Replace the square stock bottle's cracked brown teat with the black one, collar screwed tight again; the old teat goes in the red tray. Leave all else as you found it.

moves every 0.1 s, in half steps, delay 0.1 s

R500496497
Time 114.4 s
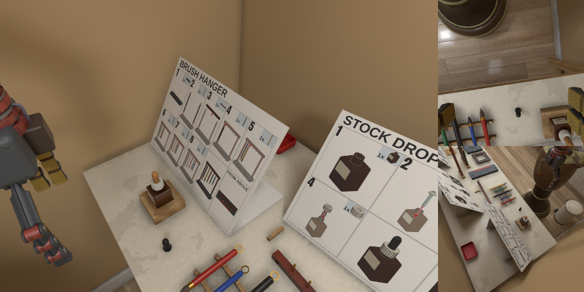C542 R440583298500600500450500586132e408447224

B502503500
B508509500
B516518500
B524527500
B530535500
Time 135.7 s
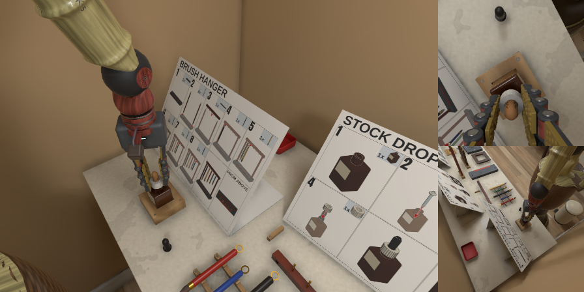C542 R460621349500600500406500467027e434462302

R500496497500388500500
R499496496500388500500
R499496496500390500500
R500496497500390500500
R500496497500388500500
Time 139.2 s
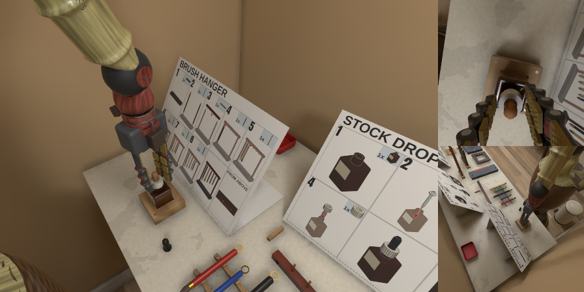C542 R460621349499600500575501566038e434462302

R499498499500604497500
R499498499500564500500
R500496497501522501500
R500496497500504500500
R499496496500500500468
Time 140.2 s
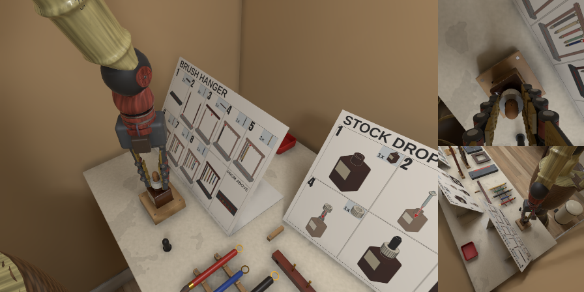C542 R460621349500600500599500511028e433462302

hold
hold
R499496499500454500500
R499496499500408500500
R500496497500390500500
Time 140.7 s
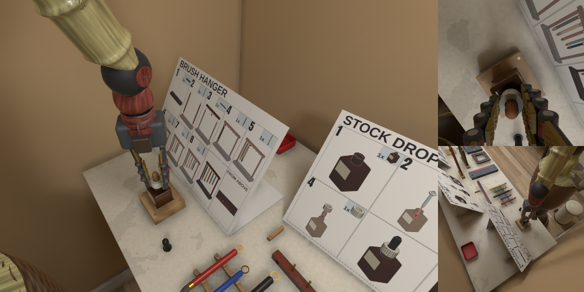C542 R460621349500600500594500534027e433462302

R500496497501388501500
R500496497501388501500
R499496496500390500500
R499496496500390500500
R497496497500388500500
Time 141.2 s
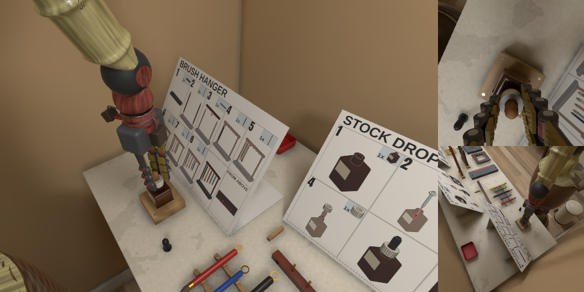C542 R460621349500600500518500598027e433462302

R499496499499388501500
R500496497499388501500
R500496497499388501500
R499496496500390500500
R499496496500390500500
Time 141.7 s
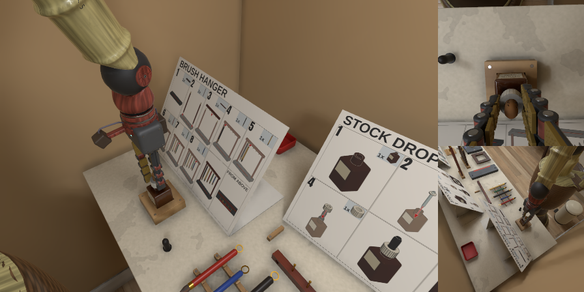C542 R460620349500600500424500565027e433462302

R499496496500388500500
R500496497499388501500
R500496497500388500500
R500496497500388500500
R500496497499388499500
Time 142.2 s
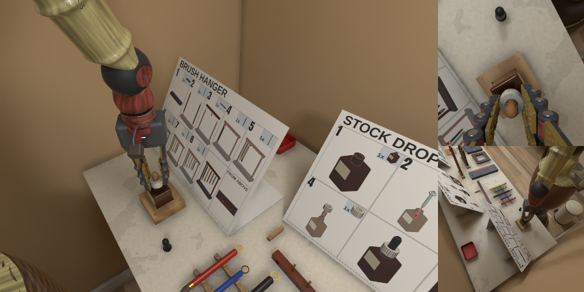C542 R460620349499600500406500466027e433462301

R500496497499390499500
R500496497500390500500
R500496497500388500500
R499494499501388499500
R499494499501388499500
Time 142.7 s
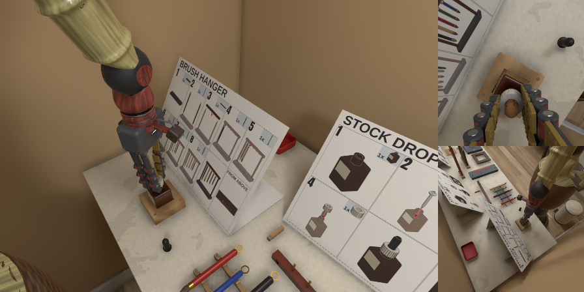C542 R460620349500600499482499402027e433462302

R499492499500396500500
R500488497500436500500
R500484497501478501500
hold
R499494496500500500500
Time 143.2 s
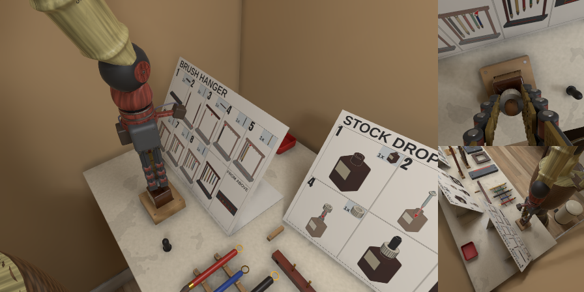C542 R460618349500600500541500409027e432460300

hold
R499496499
R499492499
R499472499
R497450500
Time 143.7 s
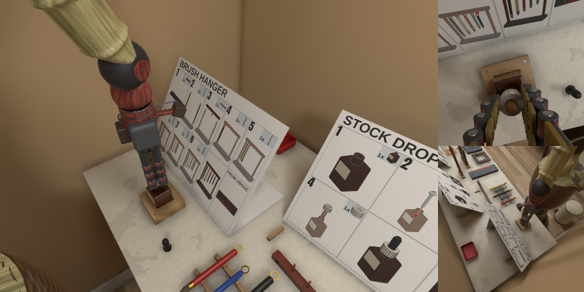C542 R460617349500600500541500409027e432459299

R484434512
R468430527
R447452549
R431484564
R432526562
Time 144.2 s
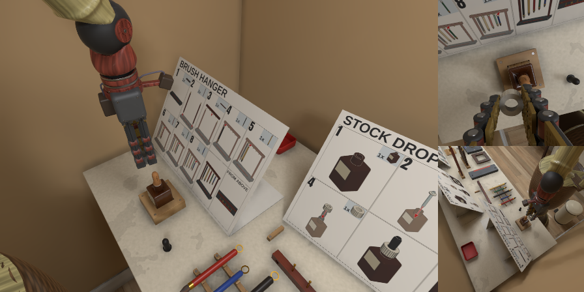C542 R452603357501600500541500409027e423454297

R443558553
R459584532
R475596517
R487598507
R493594501
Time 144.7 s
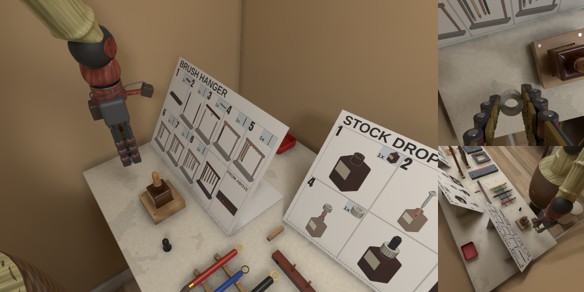C542 R440623368500600499541499409027e424468315

R496580498
R497566497
R499546496
R499530496500500500512
R500512497
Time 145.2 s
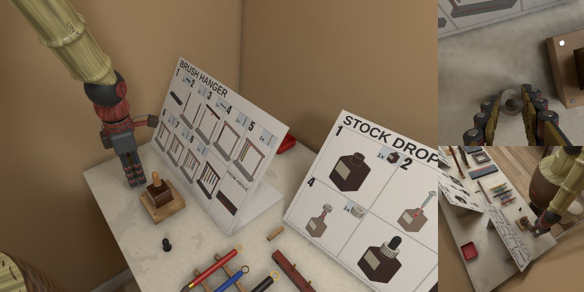C542 R439641368500600499541500409027e426478324

hold
hold
hold
hold
R499498499
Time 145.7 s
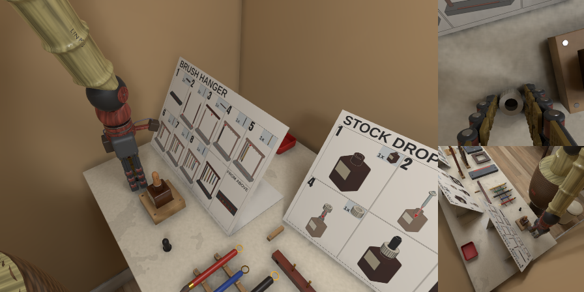C542 R439642368500600499541499409039e426479324

hold
hold
hold
R500474497
R500448497
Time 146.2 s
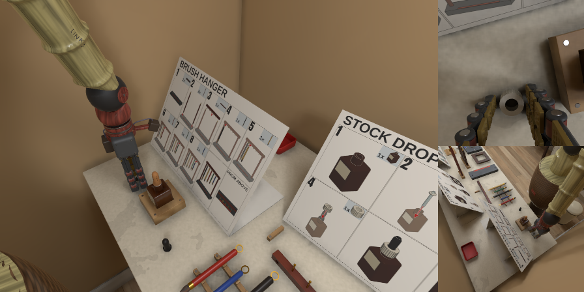C542 R439641368500600499541499409040e426478323

R500422497
R502408496
R506400495500500500500
R512400489500500500492
R522404477
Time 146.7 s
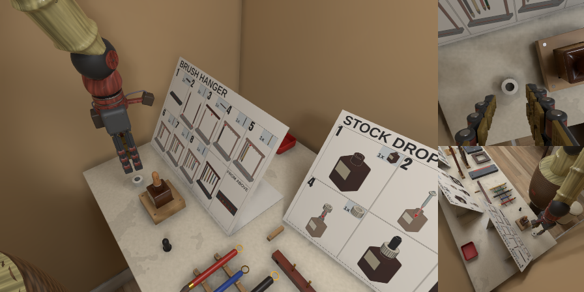C542 R441617367500600501541500409039e423462309

R535414465
R552440450
R563468439
R567498433
R563520439
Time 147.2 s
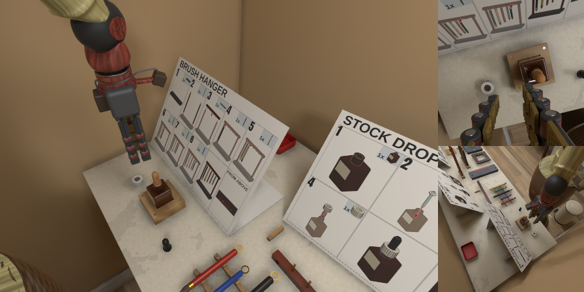C542 R455605354499600501541501409031e426454295

R540542458
R516554479
R502550493
R500534497
R500514497
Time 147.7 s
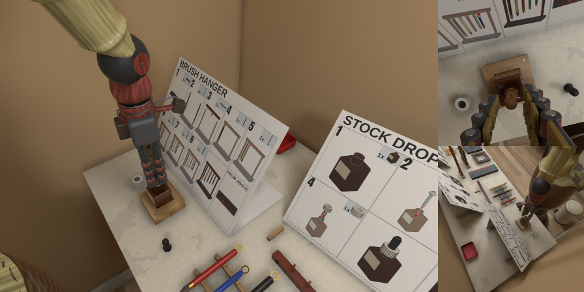C542 R460617349500600500541500409031e432460300

R500502494
hold
R499498496500500500469
R499498499
hold
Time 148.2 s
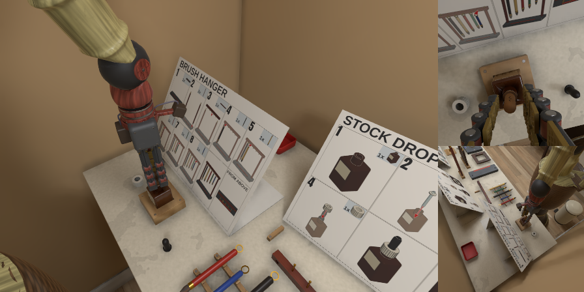C542 R460618349500600500541500409031e432460300

hold
hold
hold
hold
hold
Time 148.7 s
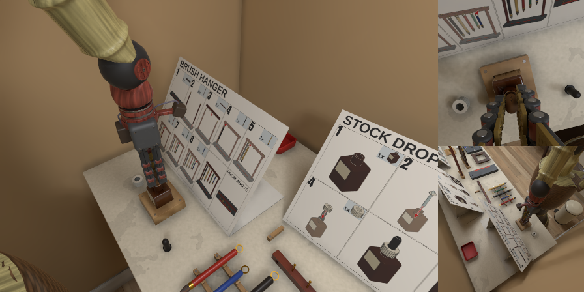C542 R460618349500600500541500409013e432460300

hold
hold
hold
hold
R500488497
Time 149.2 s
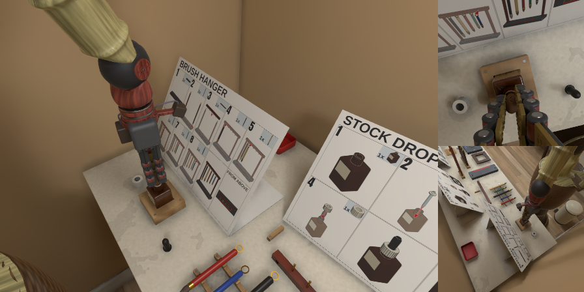C542 R460618349500600500541500409011e432460300

R500480497
R499474496
R499474496
R499482499
hold
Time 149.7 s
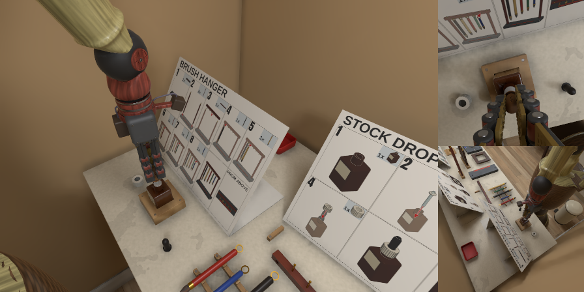C542 R460613349500600500541500409012e431458297

hold
R500496497
R500492497
R500474497
R500450497500502500500
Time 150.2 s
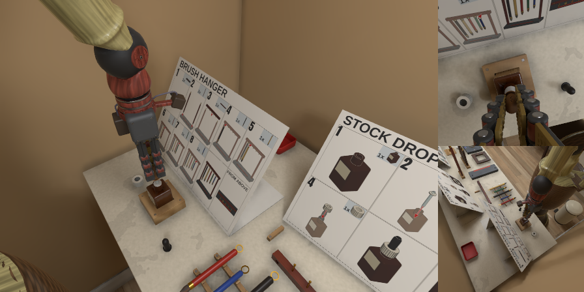C542 R460611349500600500541500409012e430457296

R503424500500512500500
R507410505500522500500
R515402511500536500500
R522402515499548501500
R533406521499556501500
